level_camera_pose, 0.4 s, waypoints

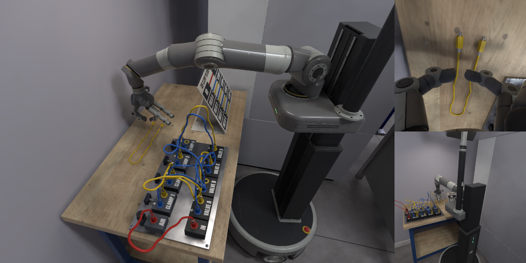R -276 678 886, 7 100 -1, 98 -7 -19, 14, tips 0 -20 157, 30 124 157, 0 18 160, -30 125 157. Base. Camera 747, -1 65 76, 100 2 0
R431670471507600499598493481014t500500500i500500500m500500500r500500500 B500500500

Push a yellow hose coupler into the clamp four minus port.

R432674474507600498597493475014
